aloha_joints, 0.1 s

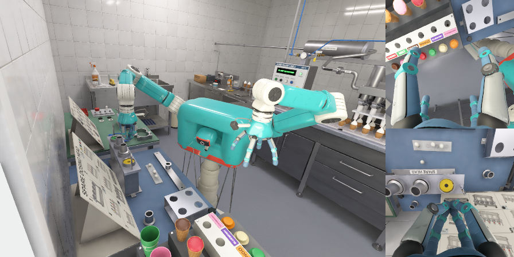R joints 124 65 -105 99 122 -81 31, 454 -235 319, 1 1 -100, 94 34 1, 0, tips 0 -6 124, 8 0 124, 0 6 125, -7 0 124. L joints 137 81 -107 102 -53 98 -47, 390 321 418, 0 0 -100, 0 -100 0, 126, tips 0 73 123, 73 0 123, 0 -73 123, -73 0 123. Torso joints 400. Base. Camera 988 439 736, -79 -48 -39, -55 83 8
[2.397, 1.421, -1.866, 1.773, -0.917, 1.716, -0.828, 1.00, 0.000, 0.073, 0.123, 0.073, 0.000, 0.123, 0.000, -0.073, 0.123, -0.073, 0.000, 0.123, 2.156, 1.138, -1.830, 1.736, 2.138, -1.422, 0.533, 0.00, 0.000, -0.006, 0.124, 0.008, 0.000, 0.124, 0.000, 0.006, 0.125, -0.007, 0.000, 0.124, 0.400, 0.000, 0.000, 0.000]

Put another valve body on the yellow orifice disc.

[2.398, 1.421, -1.866, 1.772, -0.917, 1.718, -0.828, 1.00, 0.000, 0.073, 0.123, 0.073, 0.000, 0.123, 0.000, -0.073, 0.123, -0.073, 0.000, 0.123, 2.111, 1.167, -1.852, 1.799, 2.089, -1.363, 0.546, 0.00, 0.000, -0.001, 0.121, -0.001, 0.000, 0.120, 0.000, -0.003, 0.120, 0.001, 0.000, 0.120, 0.400, 0.000, 0.000, 0.000]
